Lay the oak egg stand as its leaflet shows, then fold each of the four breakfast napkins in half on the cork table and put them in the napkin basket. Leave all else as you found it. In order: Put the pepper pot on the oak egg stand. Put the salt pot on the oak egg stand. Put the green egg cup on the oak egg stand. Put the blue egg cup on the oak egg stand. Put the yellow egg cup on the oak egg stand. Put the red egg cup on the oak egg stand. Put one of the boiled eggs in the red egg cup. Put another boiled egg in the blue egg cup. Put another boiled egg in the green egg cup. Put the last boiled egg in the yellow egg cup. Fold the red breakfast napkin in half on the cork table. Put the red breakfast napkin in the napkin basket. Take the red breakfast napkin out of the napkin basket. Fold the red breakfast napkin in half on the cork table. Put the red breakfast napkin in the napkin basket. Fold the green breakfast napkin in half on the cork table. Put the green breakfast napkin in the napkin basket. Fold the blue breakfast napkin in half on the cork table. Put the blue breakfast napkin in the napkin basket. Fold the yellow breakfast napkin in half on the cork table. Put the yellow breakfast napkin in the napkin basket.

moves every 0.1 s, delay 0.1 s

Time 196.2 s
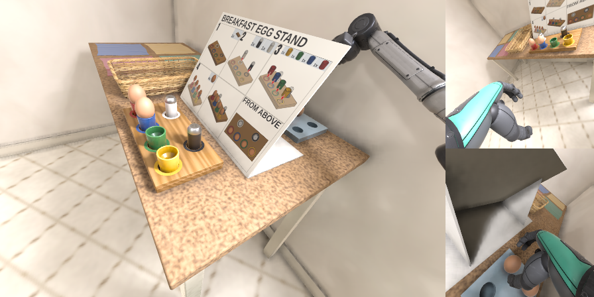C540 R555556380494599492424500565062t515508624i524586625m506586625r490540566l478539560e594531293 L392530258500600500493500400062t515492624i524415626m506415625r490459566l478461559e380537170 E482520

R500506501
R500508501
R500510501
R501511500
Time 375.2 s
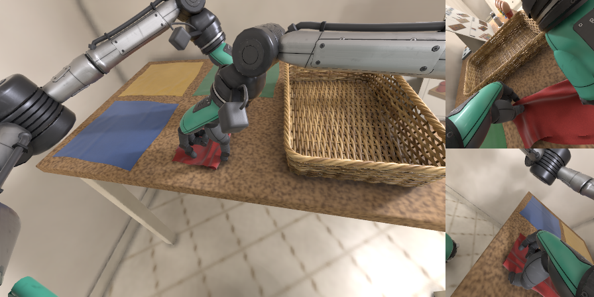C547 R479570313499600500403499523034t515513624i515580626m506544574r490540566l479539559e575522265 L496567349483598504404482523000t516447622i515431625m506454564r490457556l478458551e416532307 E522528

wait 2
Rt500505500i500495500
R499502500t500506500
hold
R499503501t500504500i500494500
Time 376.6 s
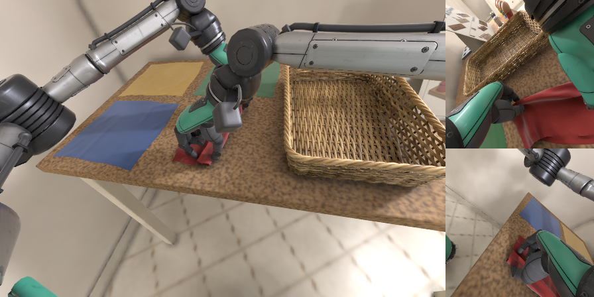C547 R478570313499600500403498523017t515526625i515572626m506544574r490540566l479539559e573522265 L496567349483598504404482523000t516447622i515431625m506454564r490457556l478458551e416532307 E522528

R500503500t500505500i501491499
R499503500t500504500i501496499
Rt500504500
R499503500t500505500
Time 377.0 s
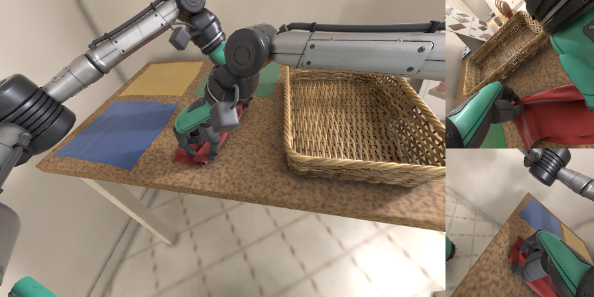C547 R477570313499600500403499523009t515531625i515567626m506544574r490540566l479539559e573522266 L496567349483598504404482523000t516447622i515431625m506454564r490457556l478458551e416532307 E522528

R499503500t500505500
R499503500t500506499i499500500
R498503500t500507499
R497503500t500508499
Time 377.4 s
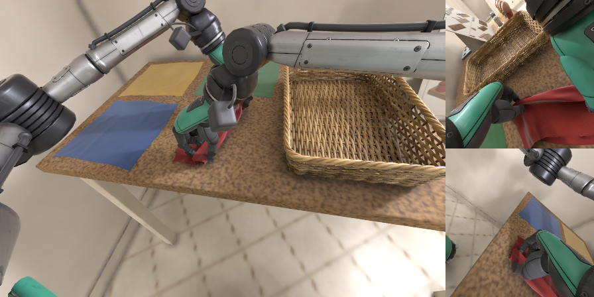C547 R477570313500600500403500523008t515532625i515567625m506544574r490540566l479539559e572522266 L496567349483598504404482523000t516447622i515431625m506454564r490457556l478458551e416532307 E522528

hold
R497503501t500510499i500501500
R497504501t500511498
R497504501t500512498
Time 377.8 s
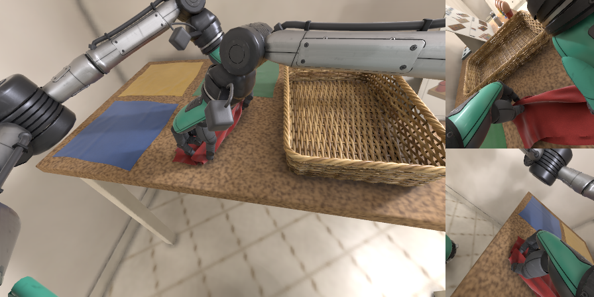C547 R476570313500600500403500523009t515531627i515567625m506544574r490540566l479539559e571522266 L496567349483598504404482523000t516447622i515431625m506454564r490457556l478458551e416532307 E522528

R496504501t500515498
hold
R496504501
Rt500514496i500495499
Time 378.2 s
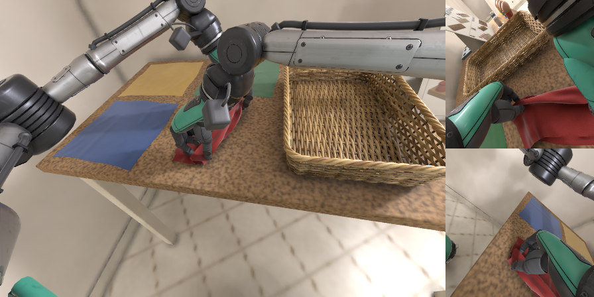C547 R476570314500600500403500523008t515533627i515567625m506544574r490540566l479539559e570522266 L496567349483598504404482523000t516447622i515431625m506454564r490457556l478458551e416532307 E522528

R496504500t501517495i501491498m500500498r500500498l500500499
R496504500t501522493i502487497m500500497r500500497l501500497
Rm500500497
R497503500m500500497r500500497l501501497 Lt500494498
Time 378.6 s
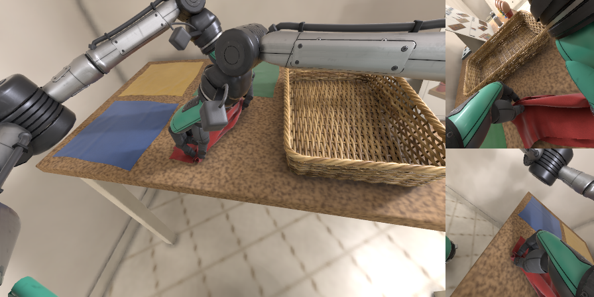C547 R475570314500600500403500523000t515545625i516560624m506544572r490540564l479539557e570522267 L496567349483598504404482523000t516447622i515431625m506454564r490457556l478458551e416532307 E522528

R497503500m500500497r500500497l501500498
R496503500m500500497l500500498
Rm500500497r500500497l500500498
R497503500m500500497l500500498
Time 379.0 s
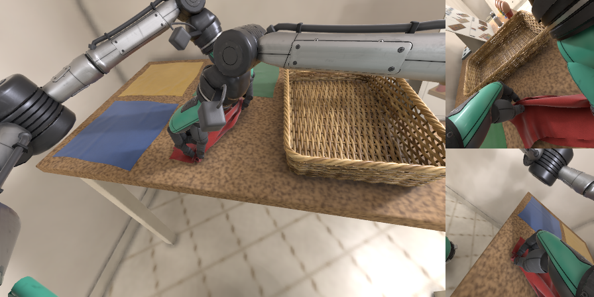C547 R474570314500600500403500523000t515545625i516560624m506544568r491540561l479539555e569522267 L496567349483598504404482523000t516447623i515431625m506454564r490457556l478458551e416532307 E522528

R497503500m500500497r500501497l500501498
R497503500m500500497l500501498
Rm500500497
Rm500501498r499501498l500501499
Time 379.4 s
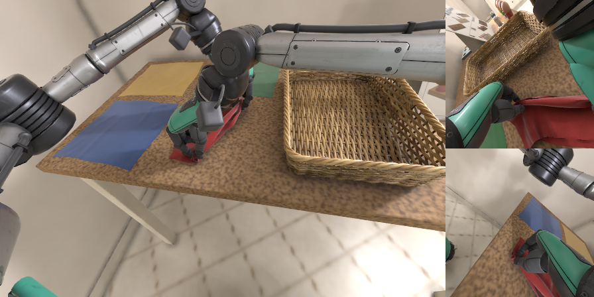C547 R474570314500600500403500523000t515545625i516560624m507544565r491541558l479540552e569522267 L496567349483598504404482523000t516447623i515431625m506454564r490457556l478458551e416532307 E522528

Rm500501498
Rr499501499l500501499
R498502500r500502499
R499499500 L499496501500500499500
R501494499e500493499 L498492501
R503488498 L498487501500500498500
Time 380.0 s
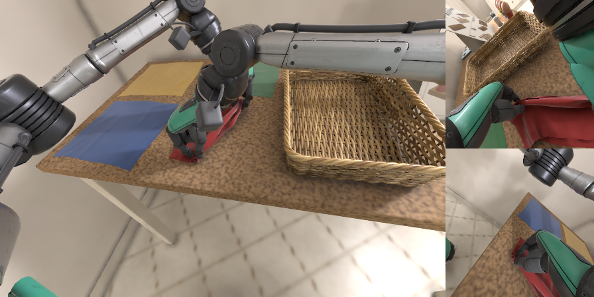C547 R474570314500600500403500523000t515545625i516560624m507545562r490543556l478542551e569522267 L496566349483599504404483523000t516447623i515431624m506454564r490457556l478458551e416532307 E522528

R505482498 L499484500499500497500
R506479497 L500481501499500496500
R508478497 L501479502499500496500
R511478497 L505479502499500496500
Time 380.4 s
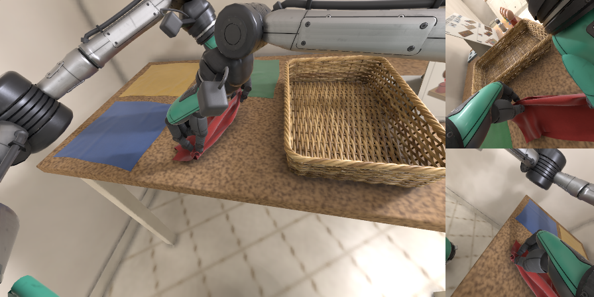C547 R476563313500600500403500523000t515546624i516561624m507545562r490543556l478542551e571519266 L496560349487599503403487523000t516447623i515431624m506454563r490457556l478458551e416531307 E522528

R515480498 L510481502499500496500
R518483498 L514483502499500497500
R520486498e514494492 L516485502499500497500
R521486499e513494492 L518488502500500497500
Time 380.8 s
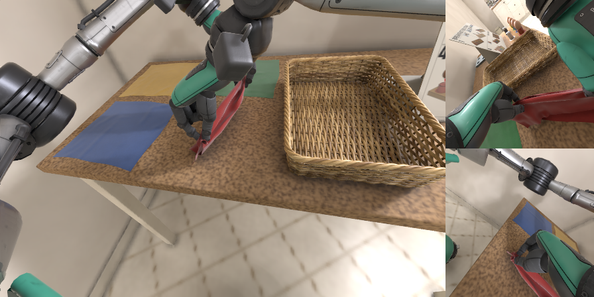C547 R482555312500600500403499523000t515546624i516561624m507545562r490543556l478542551e575517263 L500552350493600501403493523000t516447623i515431624m506454563r490457556l478458551e420529308 E522528

R521487499e513496492 L520491501500500497500
R522490498 L521496499
R524493497 L522500498500500498500
R525496497 L522501498
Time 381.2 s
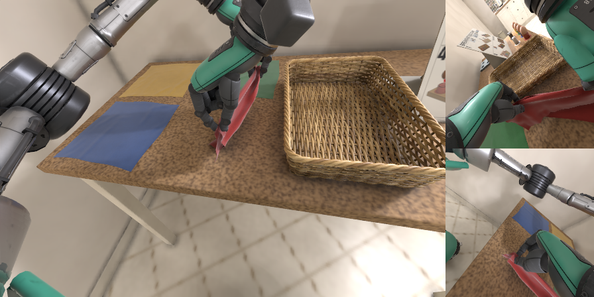C547 R491550312500600500403499523000t515546624i516561624m507545562r490543556l478542551e582515259 L508548351497600500403497523000t516447623i515431624m506454563r490457556l478458551e426527310 E522528

R525499497 L522502497500500499500
R524501497 L522502497500499499500e513497502
R524502497 L522502497500499498500
R524502497e515502488 L521502497500500499500
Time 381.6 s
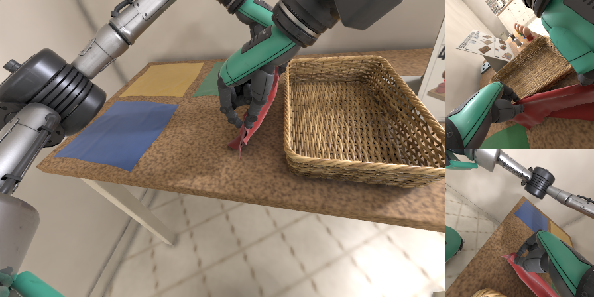C547 R502549310499600501403499523000t515546624i516561624m507545562r490543556l478542551e589517255 L518549349498600500403498523000t516447623i515431624m506454563r490457556l478458551e432527311 E522528

R525501497e514501488 L522503497
R525502496e515504487 L522503496501500501500
R525504496500499501500e516508486 L522504495501500502500
R524504495500499502500e516508485 L522505495501500502500
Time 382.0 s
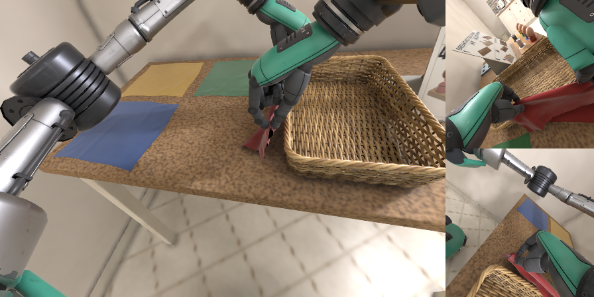C547 R513550309500600500403499523000t515546624i516561624m507545562r490543556l478542551e596518249 L527550348498600500403498523000t516447623i515431624m506454563r490457556l478458551e440526311 E522528

R524505494500500503500e516507483 L521506495501500503500
R524506494500500503500e516509482 L520507495501500503500
R523507494501500503500 L521508495501500504500
R522511495501500504500 L520511495501500504500
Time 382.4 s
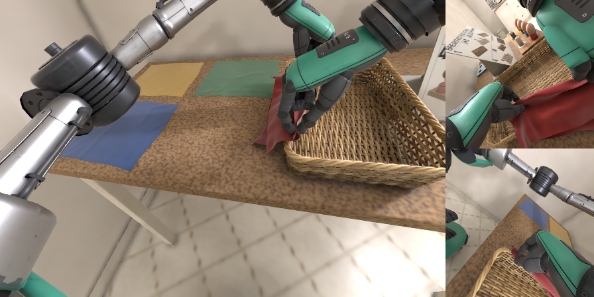C547 R523552307495600501403495523000t515546624i516561624m507545562r490543556l478542551e603522242 L536553346494600501403494523000t516447623i515431624m506454563r490457556l478458551e448525311 E522528

R522512495501500505500 L519511495502500504500
R521513495501500505500 L518512495502500505500
R520514495501500505500 L518513495501500505500
R520515495501500506500 L518513496501500505500
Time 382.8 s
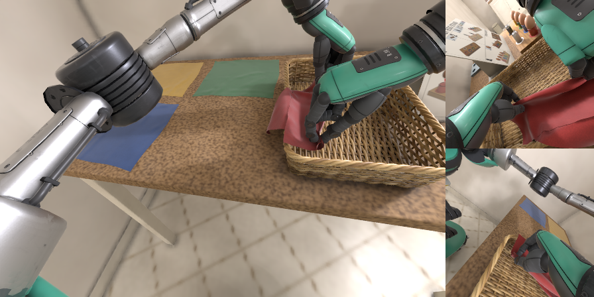C547 R533557304489599503403488523000t515546624i516561624m507545562r490543556l478542551e609528233 L545558344487599503404487523000t516447623i515431624m506454563r490457556l478458551e458525309 E522528

R520515495501500506500 L518513496502500505500
R518514496501500505500 L516512496502500505500
R514512497501500505500 L513510497501500504500
R510509498500500504500 L509507498501500503500
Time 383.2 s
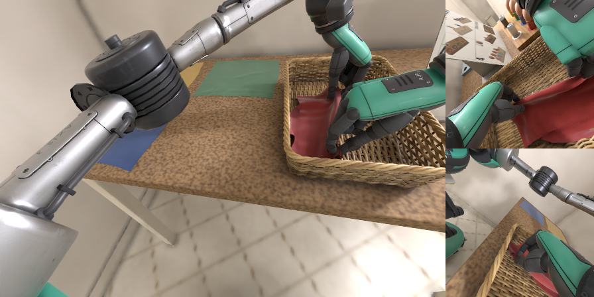C547 R541564302480598505405480522000t515546624i516561624m507545562r490543556l478542551e613534225 L552564342479598505405479522000t516447623i515431624m506454563r490457556l478458551e469525306 E522528

R507506498500500502500 L506505498
R504503499 L503503499
L501501500
hold
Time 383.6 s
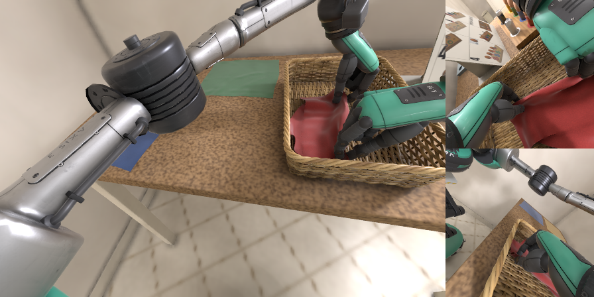C547 R544567302477597506406476522000t515546624i516561624m507545562r490543556l478542551e614536222 L555566342477597506406476522000t516447623i515431624m506454563r490457556l478458551e474526304 E522528

hold
R501499499e501496499
R503499499
R506500498500500498500 L501500499500500499500
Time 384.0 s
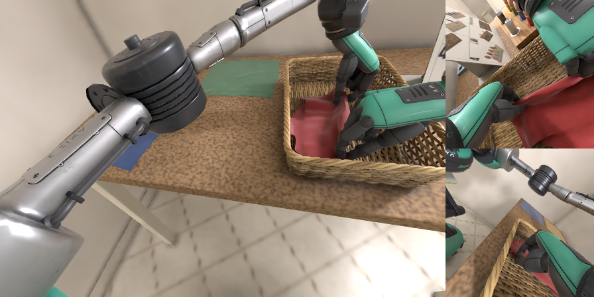C547 R544566302477597506405476522000t515546624i516561624m507545562r490543556l478542551e614535222 L555566341477597506405476522000t516447623i515431624m506454563r490457556l478458551e474525304 E522528

R508500498499500497500
R509500497499500497500 L501500500499500498500
R510500497499500497500 L501500500499500498500
R510500498499500497500 L501500500499500498500
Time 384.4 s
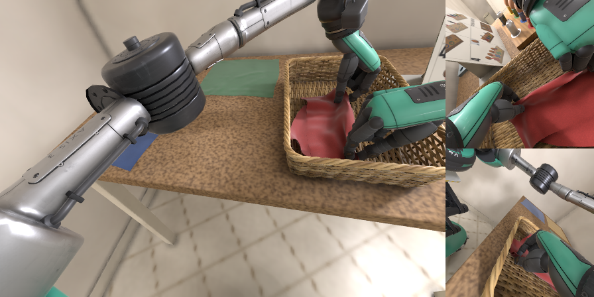C547 R548567301480598505405480523000t515546624i516561624m507545562r490543556l478542551e614535221 L555566341479598505405478522000t516447623i515431624m506454563r490457556l478458551e473526304 E522528

R510499498500500497500 L501500499500500498500
R510499498500500497500 L501500499500500498500
R508500498499500497500 L500500499500500498500
R505500498
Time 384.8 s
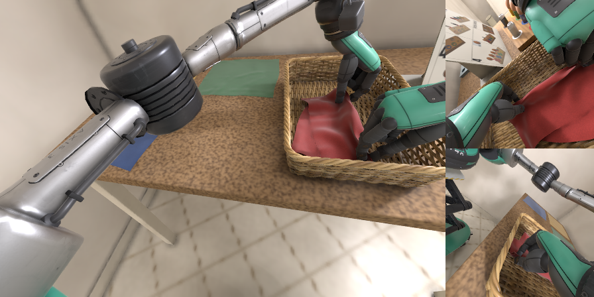C547 R553567300485599504404484523000t515546624i516561624m507545562r490543556l478542551e615534219 L556566341482598505404481523000t516447623i515431624m506454563r490457556l478458551e472527305 E522528

R503500499500499499500 L500500500499500499500
R502500499
hold
hold
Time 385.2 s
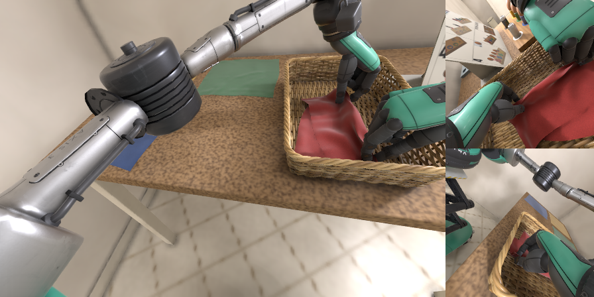C547 R554567299486599503404486522000t515546624i516561624m507545562r490543556l478542551e615534219 L556566341483598504404483523000t516447623i515431624m506454563r490457556l478458551e472527305 E522528

hold
Rt501509497i500494498m500500501r500500501l500500501
Rt501499499i500497499m500499505r500500503l500500503
Rt501488500i500501501m500499509r500499506l501498506
Rt501485500i500502501m500499509r500498506l501498507
Rt500485500
Rt499493500m500499503r500499502l500499503
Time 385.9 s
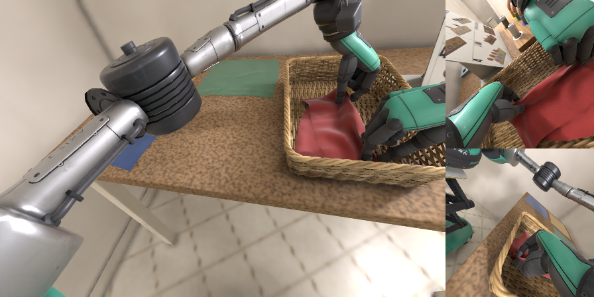C547 R554567299486599503404486522000t516537624i516562625m507544570r490542561l479540556e615534219 L556566341483598504404482523000t516447623i515431624m506454563r490457556l478458551e472527305 E522528

Rm500500502r500500502
Rr500500502
R500499500r500500502
hold
Rr500499501
R500498500
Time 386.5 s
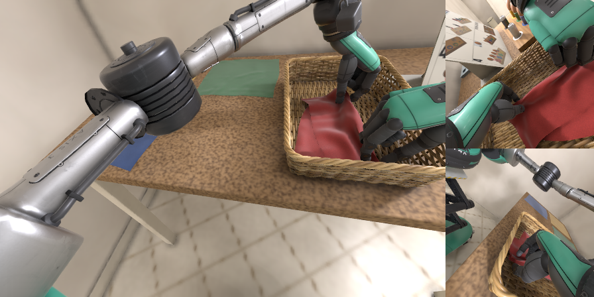C547 R554567299486599503404486522008t515530624i516563625m507544574r490541565l479539559e615534219 L556566341483598504404482523000t516447623i515431624m506454563r490457556l478458551e472527305 E522528

R500497500
R499495499
R499492499
R499488500
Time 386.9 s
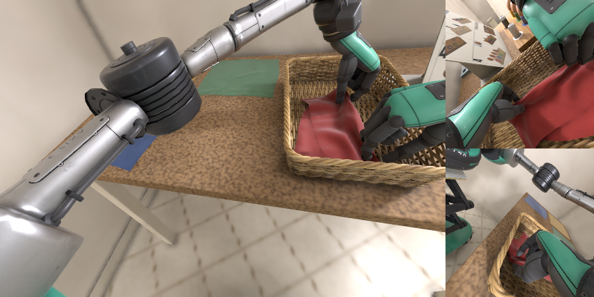C547 R554565299486599504404486522008t515530624i516563625m507544574r490540566l479539559e615533219 L556566341483598504404482523000t516447623i515431624m506454563r490457556l478458551e472527305 E522528

R497486501
R494486501
R491489501e498493505
R488494501
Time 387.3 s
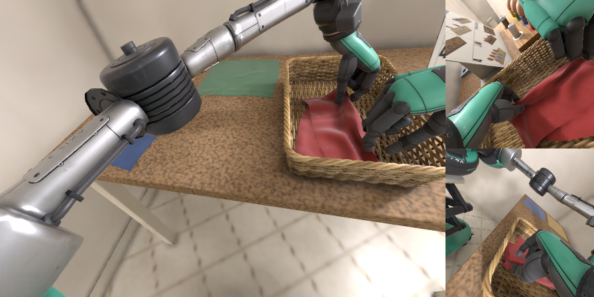C547 R553560300486599503404486522008t515530624i516563625m507544574r490540566l479539559e614532221 L556566341483598504404482523000t516447623i515431624m506454563r490457556l478458551e472527305 E522528

R486497501
R486501501
R487501502
R488501502
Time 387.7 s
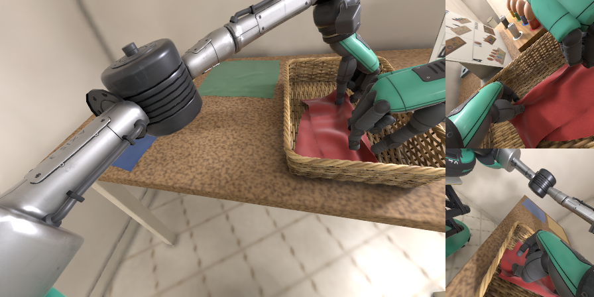C547 R547559301486599503404486522008t515530624i516563625m507544574r490540566l479539559e613531223 L556567341483598504404482523000t516447623i515431624m506454563r490457556l478458551e472527305 E522528

R490500501
R493500500
R496500500
R498500500
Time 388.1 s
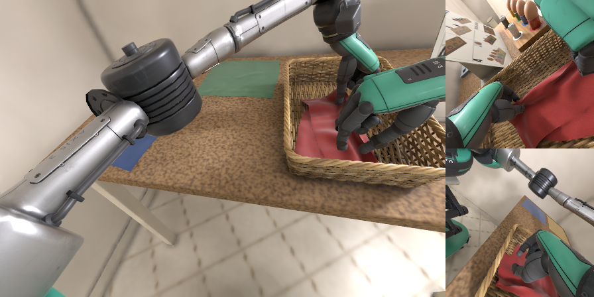C547 R543560301486599503404486522008t515530624i516563625m507544574r490540566l479539559e613531226 L556567341483598504404482523000t516447623i515431624m506454563r490457556l478458551e472527305 E522528

hold
hold
R499501499500500499500t500505500i500496500
R498502498 L500500500
R497503498499500499500i500496500
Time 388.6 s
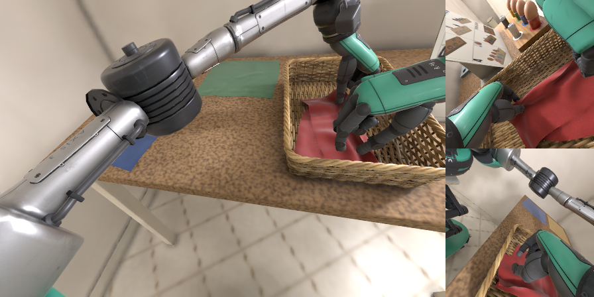C547 R542560301487599503403486522005t515532624i516561625m507544574r490540566l479539559e612531226 L556567341483598504404482523000t516447623i515431624m506454563r490457556l478458551e472527305 E522528

R497504497499500498500t500504500i500496500 L500501499500500499500
R497506497500500498500t501503499i501496499
R496506497500500498500t500501500i500499500 L499501500500500499500
R496507496499500498500t500501500i500499500 L500501500500500499500
